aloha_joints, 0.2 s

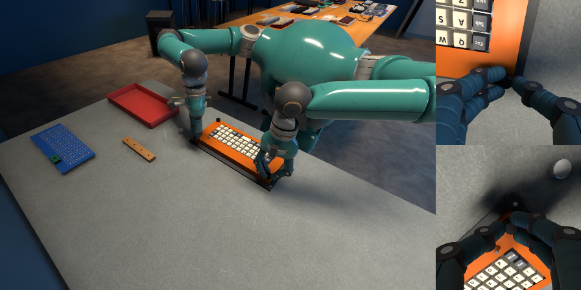R joints 114 61 -65 103 95 -97 -164, 518 -134 45, 1 -1 -100, -62 -79 0, 6, tips 0 -11 145, 12 10 146, -12 12 147. L joints 134 66 -94 105 -73 80 161, 511 141 45, 0 0 -100, -12 99 0, 6, tips 0 12 145, 12 -11 146, -12 -11 147. Torso joints 316. Base. Camera 887 257 501, -56 -46 -69, -64 76 1
[2.347, 1.144, -1.644, 1.827, -1.277, 1.403, 2.818, 0.05, 0.000, 0.012, 0.145, 0.012, -0.011, 0.146, -0.012, -0.011, 0.147, 1.990, 1.062, -1.140, 1.793, 1.657, -1.700, -2.854, 0.04, 0.000, -0.011, 0.145, 0.012, 0.010, 0.146, -0.012, 0.012, 0.147, 0.316, 0.000, 0.000, 0.000]

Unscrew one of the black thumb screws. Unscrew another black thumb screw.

[2.327, 1.142, -1.612, 1.820, -1.288, 1.424, 2.486, 0.08, 0.000, 0.014, 0.145, 0.012, -0.014, 0.147, -0.012, -0.014, 0.147, 2.000, 1.063, -1.146, 1.789, 1.665, -1.701, -2.521, 0.07, 0.000, -0.014, 0.145, 0.012, 0.013, 0.146, -0.012, 0.015, 0.147, 0.316, 0.000, 0.000, 0.000]
